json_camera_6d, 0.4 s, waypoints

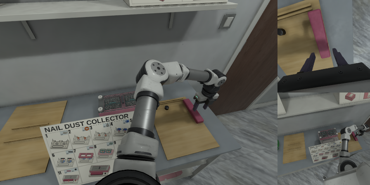R 365 93 739, 0 72 69, 98 -15 15, 58. Base. Camera 673, 0 -72 -70
{"arm": {"position": [0.365, 0.093, 0.739], "rotation": [-0.214, -0.676, 0.705, 0.977, -0.147, 0.155], "gripper": 0.058}, "base": [0.000, 0.000, 0.000]}

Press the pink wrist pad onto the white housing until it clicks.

{"arm": {"position": [0.364, 0.096, 0.744], "rotation": [-0.214, -0.675, 0.706, 0.977, -0.148, 0.155], "gripper": 0.058}, "base": [0.000, 0.000, 0.000]}
